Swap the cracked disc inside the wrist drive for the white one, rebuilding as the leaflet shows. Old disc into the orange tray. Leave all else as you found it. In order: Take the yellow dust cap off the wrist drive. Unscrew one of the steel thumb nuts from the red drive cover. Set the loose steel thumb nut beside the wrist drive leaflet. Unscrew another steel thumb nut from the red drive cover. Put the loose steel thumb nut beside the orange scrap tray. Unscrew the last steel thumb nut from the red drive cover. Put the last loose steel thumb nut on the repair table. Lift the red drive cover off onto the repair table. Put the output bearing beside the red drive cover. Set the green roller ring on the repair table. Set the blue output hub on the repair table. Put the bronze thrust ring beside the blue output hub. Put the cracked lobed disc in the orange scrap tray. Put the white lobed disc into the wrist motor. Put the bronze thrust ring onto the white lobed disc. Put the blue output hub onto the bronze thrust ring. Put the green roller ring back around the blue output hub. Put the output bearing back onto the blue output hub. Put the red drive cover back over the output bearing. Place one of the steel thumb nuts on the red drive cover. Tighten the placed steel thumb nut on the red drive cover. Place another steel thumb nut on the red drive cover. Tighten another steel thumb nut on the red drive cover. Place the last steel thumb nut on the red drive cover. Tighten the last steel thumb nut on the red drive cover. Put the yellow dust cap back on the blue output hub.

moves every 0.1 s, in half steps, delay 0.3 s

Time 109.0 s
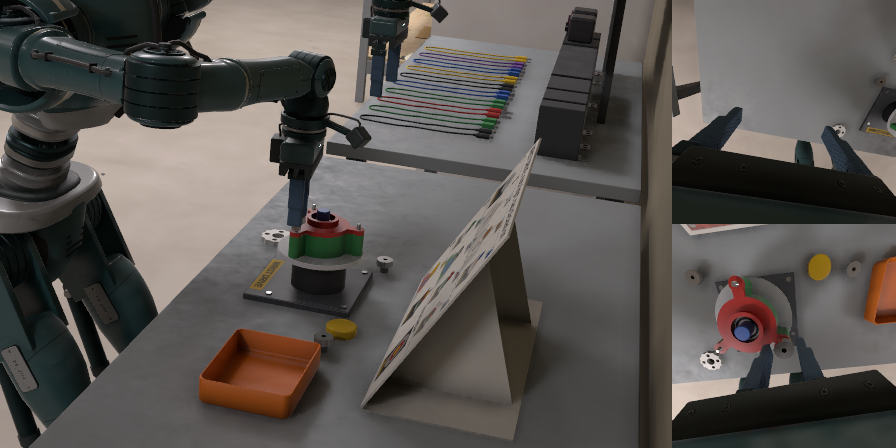C521 R499647627500600500464500407033e456584565 L532622730500600500472500404110e481576785

R500500500500618500500
R500500500500618500500
R500500500499618502500
R500500500497618500500
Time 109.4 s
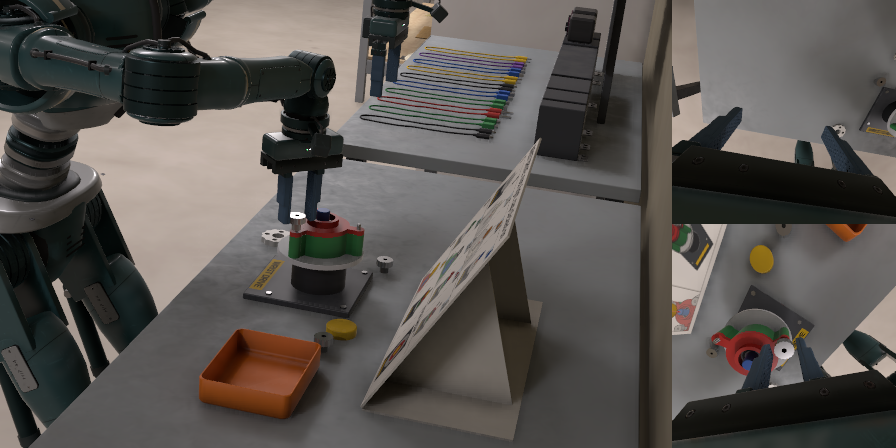C521 R499647627500600500405500470033e456583565 L532622730500600500472500404110e481576785

R499500502498610499481e502490504
R500500500500568500500
R500500500500524500500
hold
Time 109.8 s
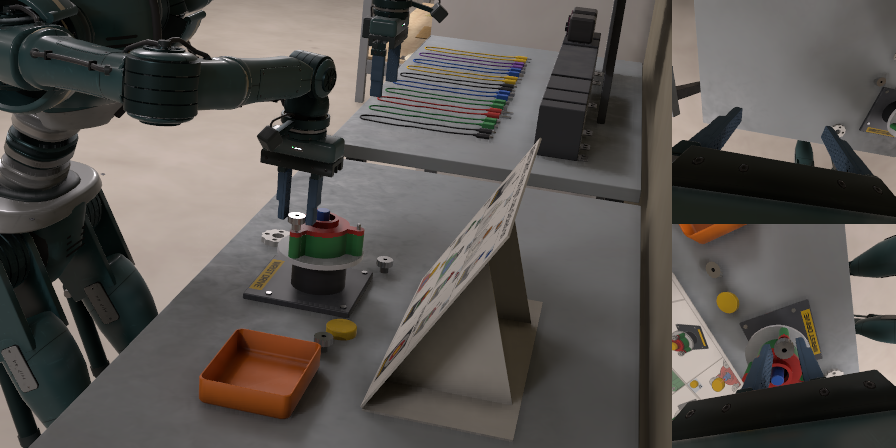C521 R499647627500600500417500555033e456582566 L532622730500600500472500404110e481576785

R500500500500492500500
R500500500500450500500
R500500500500406500500
R500500500502386501500
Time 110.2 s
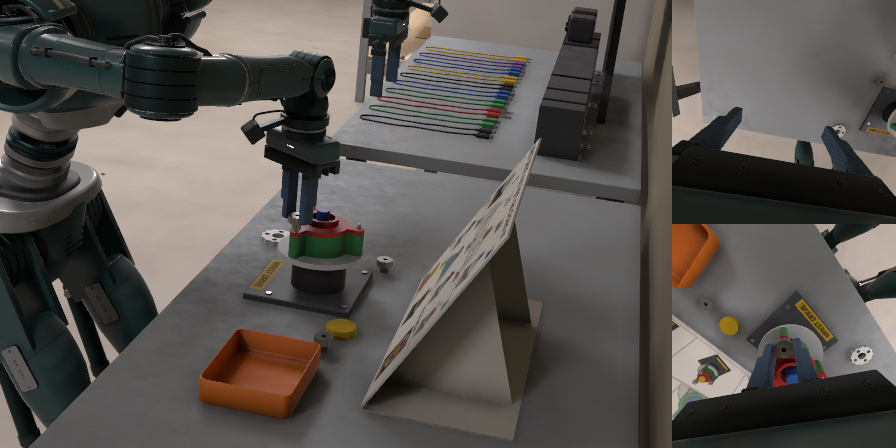C521 R499647627500600500429500570025e456582566 L532622730500600500472500404110e481576785

R500500500502384501500
R500500500502384501500e500500500
R500500500502382501500
R501500498502382501500
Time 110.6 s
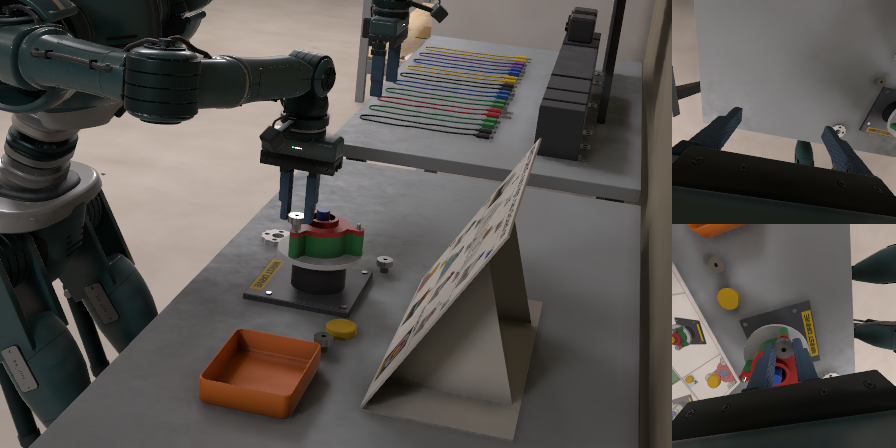C521 R499647627500600500400500497025e456584566 L532622730500600500472500404110e481576785

R501500498502382501500
R501500498500382500500e500498500
R503500500501382498500
R503500500503384500500
